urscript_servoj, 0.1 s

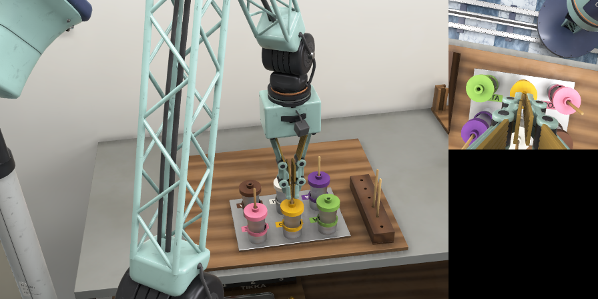R joints 13 15 134 -2 32 -34, 497 -116 156, -3 -1 -100, -38 93 0, 4. Torso joints 49. Base. Camera -603 -329 1047, 78 26 -57, 27 -96 -7
servoj([0.2315, 0.2577, 2.3432, -0.0339, 0.5645, -0.5886])
rq_move(250)
set_torso([0.049])
set_base([0.000, 0.000, 0.0000])

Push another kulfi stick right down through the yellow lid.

servoj([0.2336, 0.2619, 2.3453, -0.0286, 0.5582, -0.5954])
rq_move(255)
set_base([0.000, 0.000, -0.0002])
